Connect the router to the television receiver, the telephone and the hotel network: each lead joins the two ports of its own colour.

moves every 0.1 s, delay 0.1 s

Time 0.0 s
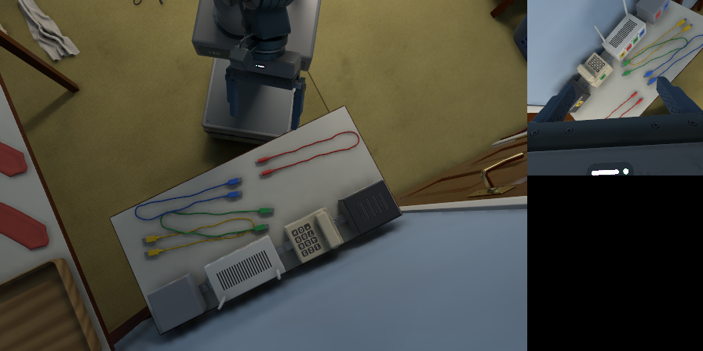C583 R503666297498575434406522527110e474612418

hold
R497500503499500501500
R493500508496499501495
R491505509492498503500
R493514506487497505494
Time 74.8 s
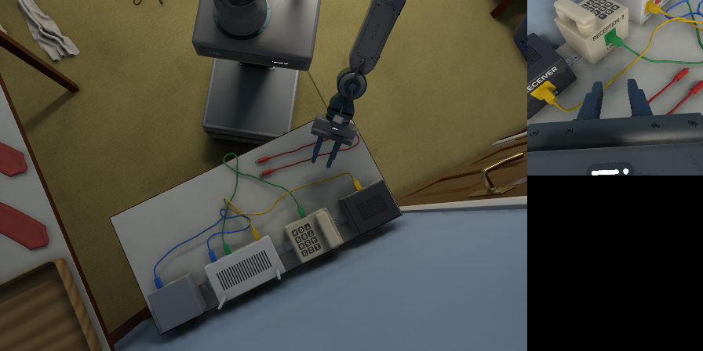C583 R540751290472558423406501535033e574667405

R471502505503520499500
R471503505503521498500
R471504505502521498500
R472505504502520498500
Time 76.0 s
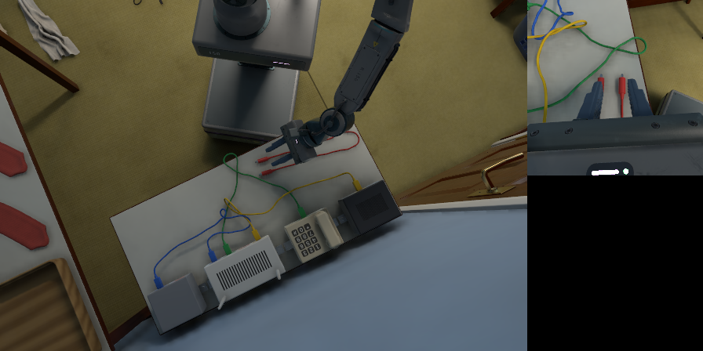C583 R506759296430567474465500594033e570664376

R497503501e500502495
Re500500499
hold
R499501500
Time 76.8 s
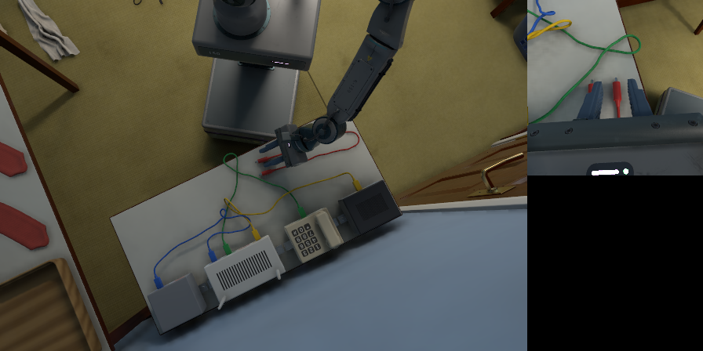C583 R501765296429567478471500596033e570668370

R497514500500500499500
R499511500
hold
hold
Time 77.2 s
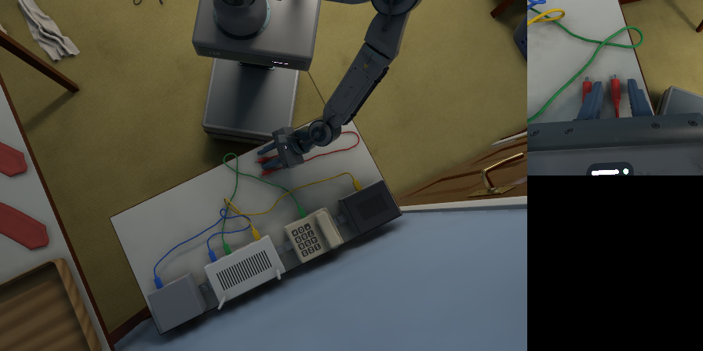C583 R500771296429567478471500596033e570672367

hold
R499500500500500500467
hold
hold
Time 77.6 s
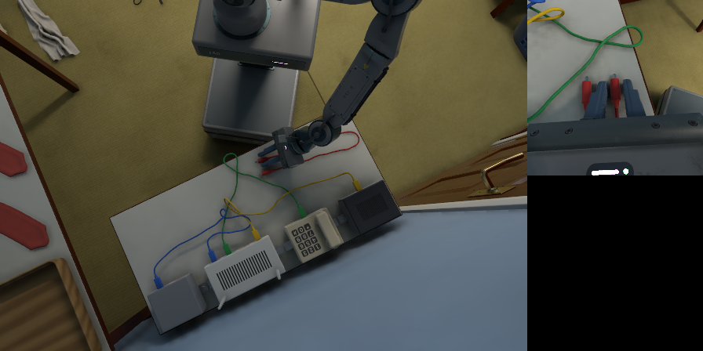C583 R500771296429567478471500596021e570672367

R500500500
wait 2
R496486495500495500500e498491505
R491473489500489500500e494480507
R484469482500484500500
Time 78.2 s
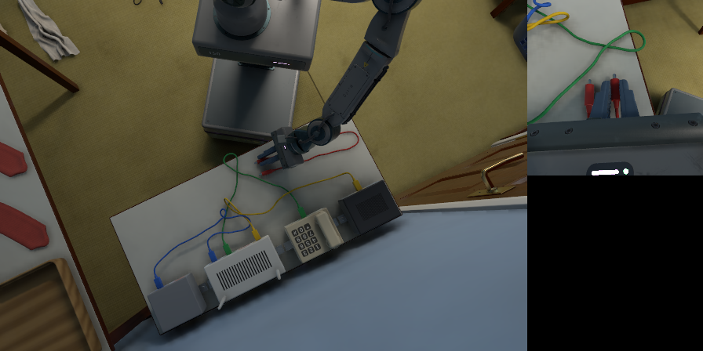C583 R499767294430567475466500594011e570671368

R478475476500482500500
R474482471500480501500
R472487470500480501500
R471490469500480500500
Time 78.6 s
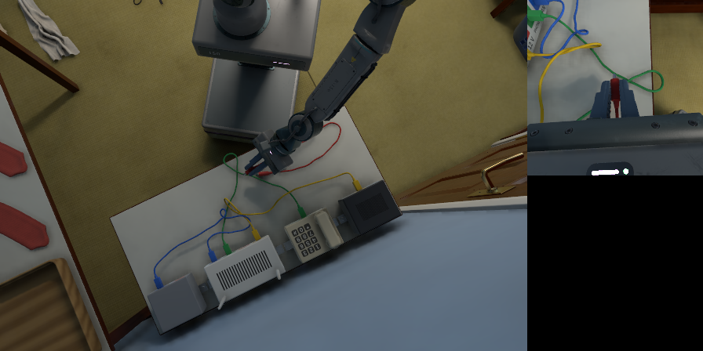C583 R490758284439567458443500582011e565662365

R471492468500479500500
R471494468500479500500
R471496469500480500500
R471497468499480500500
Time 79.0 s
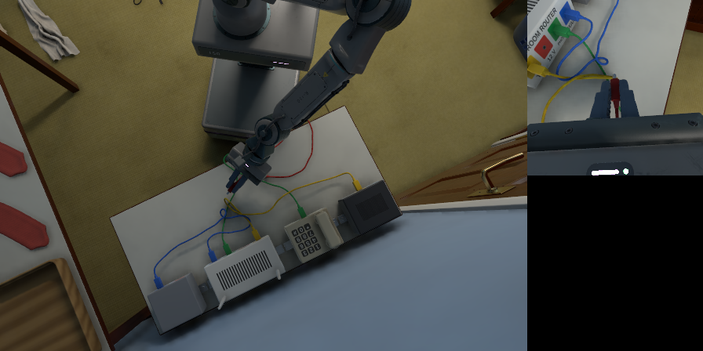C583 R478755271454567442422499562011e555657352

R471498468499479500500e461496460
R471500468500479500500e456497460
R471500468500480500500
R472501468500480500500
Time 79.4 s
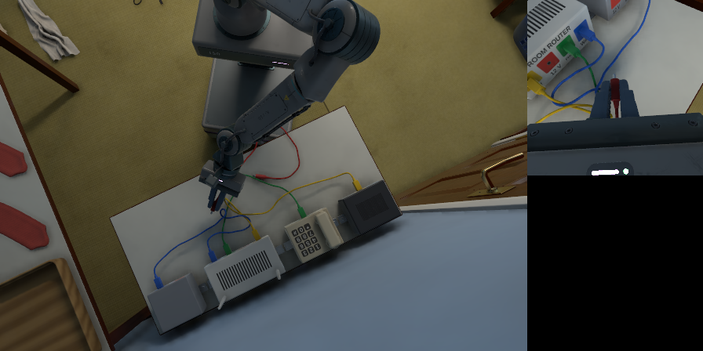C583 R466755258473567431407500537011e539656335

R473502468500479500500
R472503468500479500500
R472503468500480500500
R473504468500480500500
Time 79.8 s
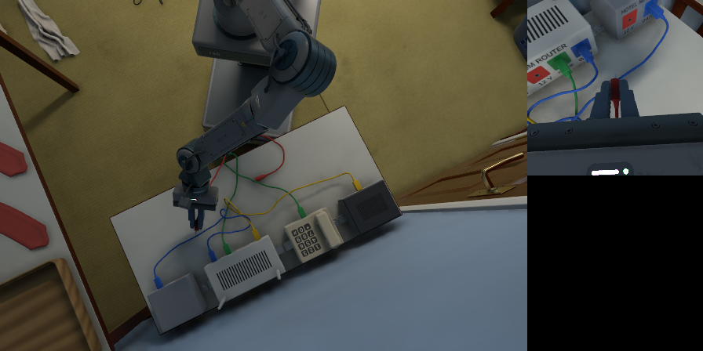C583 R454755244494567426400500508011e520659321

R474505469500480500500
R478505473500483500500
R484504479500487500500
R492501488500493500500
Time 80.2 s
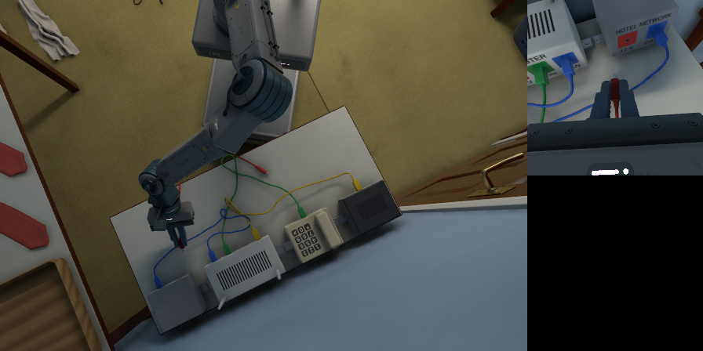C583 R444758232513567427402500482011e501667312

hold
hold
hold
R500500500
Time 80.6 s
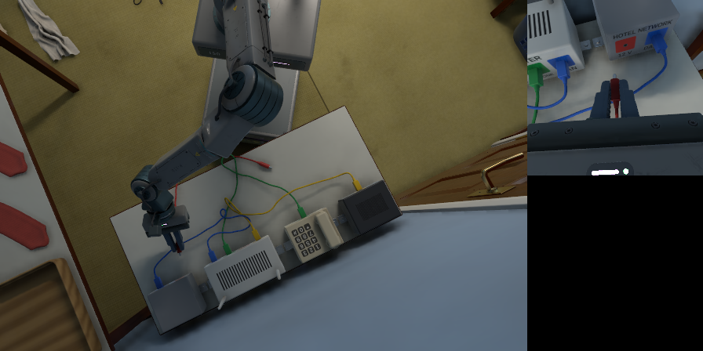C583 R443758230516567428402500478011e496669310

R499501498500499500500
R495503493500496500500
R491505486500492500500
R489507480500488500500
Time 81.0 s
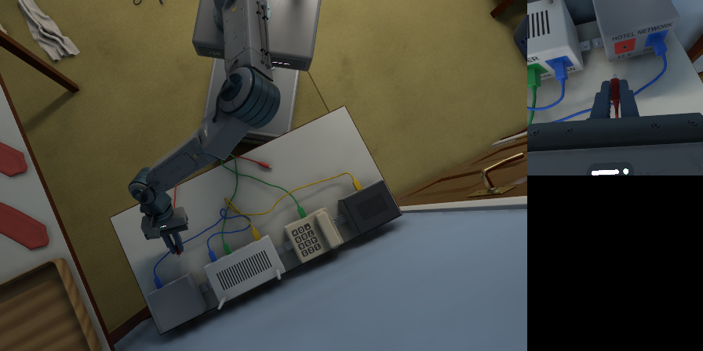C583 R442758228519567428403500474011e495670309

R490508477500487500500
R492509480500490500500
R496507485500493500500
R499503493
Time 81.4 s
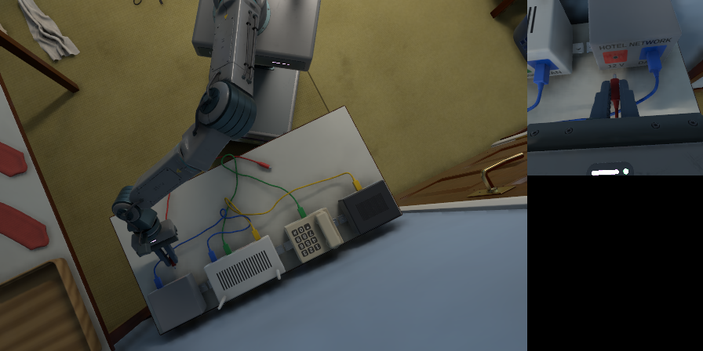C583 R438762220530567432409500459011e483679306

hold
hold
R500500500
hold
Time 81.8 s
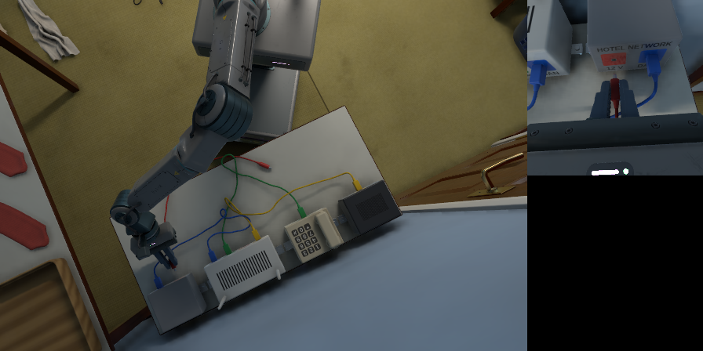C583 R438762219531567433409500458011e481682305

hold
hold
R502500496
R503500493
R504500491
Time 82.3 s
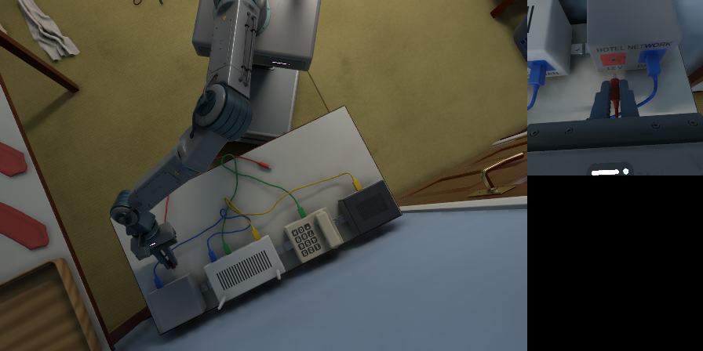C583 R438762218531567433409500458011e481682305

R504500491
R504500491
R504500492
R504500492
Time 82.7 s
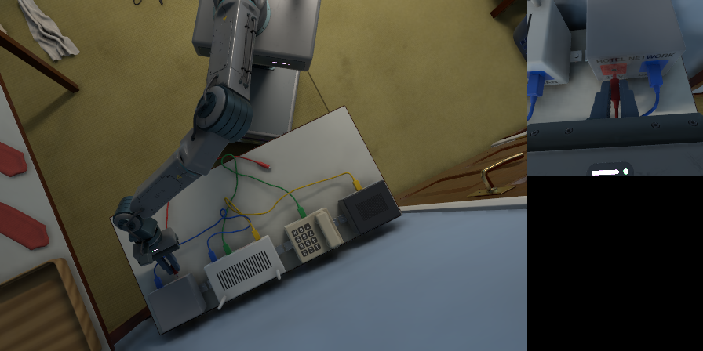C583 R440762214531567433409500458011e481684305

R503500493
R503500492499500499500
R503501492
R504501491
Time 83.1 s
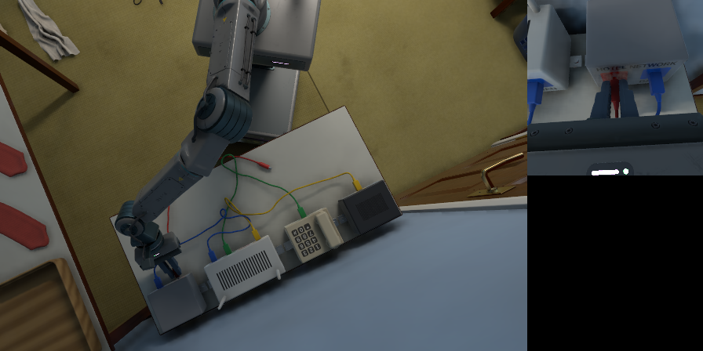C583 R441762212532567433409500457011e480685305

R504501490
R503501491
hold
R502501495
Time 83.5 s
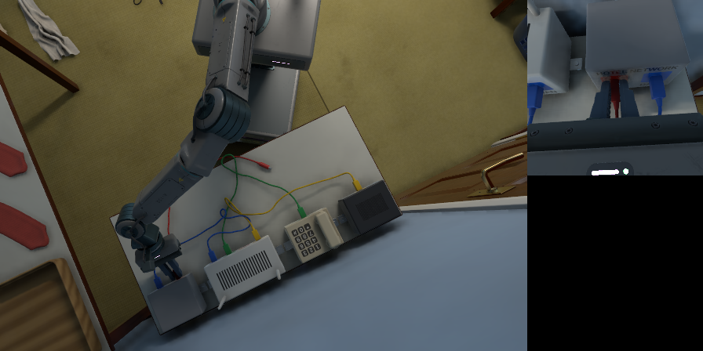C583 R441762211532568434410501457011e480686305

R501501498
R500500500
R499500502499500500500
R498500503
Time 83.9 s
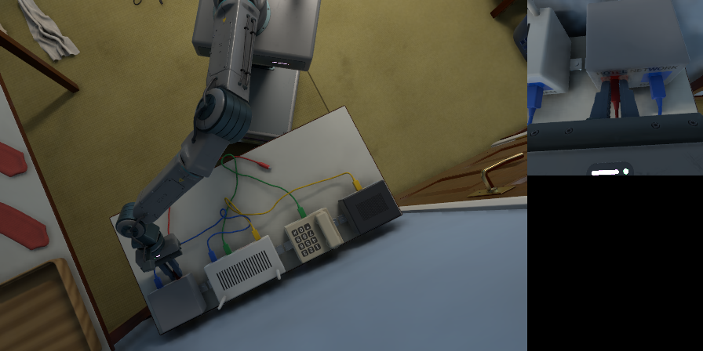C583 R441762211532567433409500458011e481685305

hold
hold
R500499500500500500500
hold
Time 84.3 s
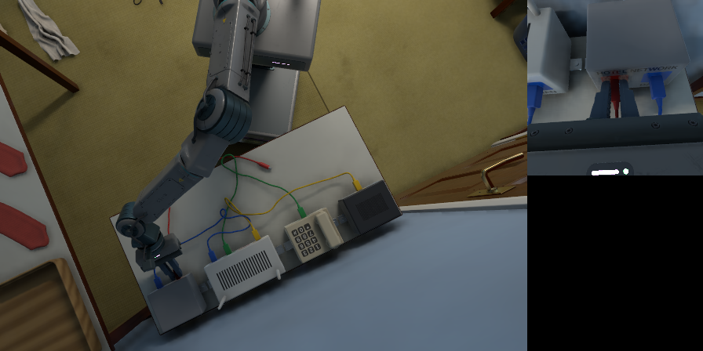C583 R441762211532566432410500457011e481685305

hold
hold
R500499501500500500515
hold
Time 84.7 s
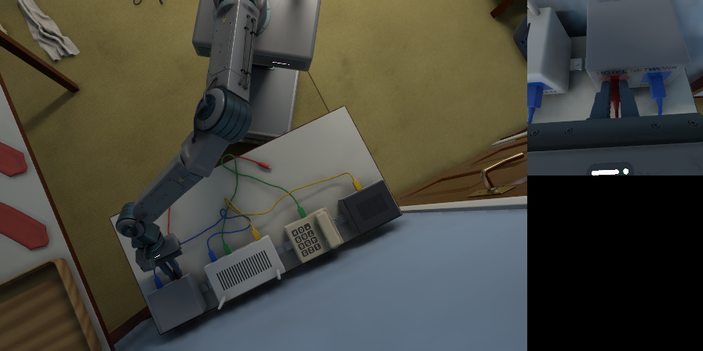C583 R441762211532567432410500457011e481685305

hold
hold
R499498504
R499490513500499500500
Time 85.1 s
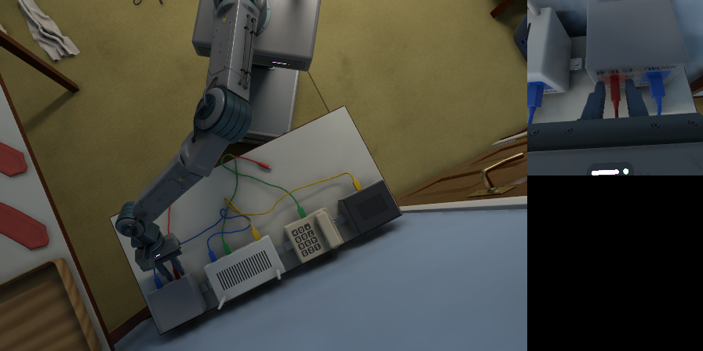C583 R441762211532567432410500457026e481685305

R502482524500497499500
R509478536499494499500
R517481544498492499503
R524485548498490499500
